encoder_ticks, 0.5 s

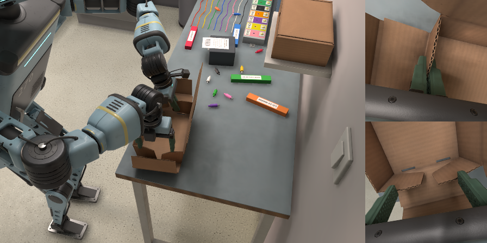R joints 115 27 -95 91 85 -83 -26, 544 -111 888, 6 0 -100, 100 2 6, 96. L joints 111 29 -101 99 -118 73 -101, 563 119 836, 35 2 -94, 4 -100 0, 2. Torso joints 404. Base. Camera 752 -746 1760, -12 65 -75, 98 19 0
3360,2352,969,3086,3019,1106,1752,96,3311,2381,903,3176,706,2875,896,2,404,0,0,2048

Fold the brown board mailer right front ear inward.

3338,2333,969,3030,3043,1099,1734,98,3306,2379,902,3163,715,2867,882,0,403,0,0,2048
